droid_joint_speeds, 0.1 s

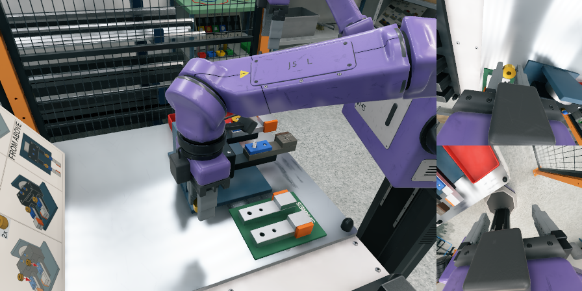R joints 152 50 64 111 -3 -125 99, 379 -192 234, 0 0 -100, 0 -100 0, 94. L joints 146 23 18 82 -5 -85 63, 561 287 104, -1 0 -100, 41 -91 0, 28. Torso joints 669. Base. Camera 565 640 502, -6 -79 -61, -100 4 5

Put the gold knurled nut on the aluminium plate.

[-0.01, 0.01, 0.00, 0.01, -0.02, 0.01, -0.01, 0.00, -0.35, 0.09, 0.03, 0.00, -0.29, 0.36, -0.25, 0.80, 0.003, 0.000, 0.000, 0.00]
